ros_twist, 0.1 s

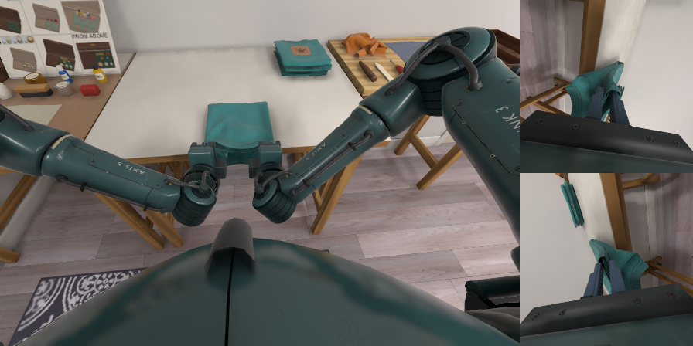R 493 -63 817, 94 -5 -32, -32 3 -95, 13. L 503 77 818, 95 -5 -32, 32 -2 95, 13. Base. Head -6 52. Camera 105 -7 1212, 62 -6 -78, -10 -100 0

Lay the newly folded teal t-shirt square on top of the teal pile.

right_twist: {linear: {x: -0.038, y: 0.001, z: 0.017}, angular: {x: 0.00, y: 0.00, z: 0.00}}
right_gripper: {position: 0.013}
left_twist: {linear: {x: -0.040, y: 0.004, z: 0.013}, angular: {x: 0.00, y: 0.00, z: 0.00}}
left_gripper: {position: 0.013}
cmd_vel: {linear: {x: 0.000, y: 0.000}, angular: {z: 0.00}}
head: {pan: 0.00, tilt: 0.00}
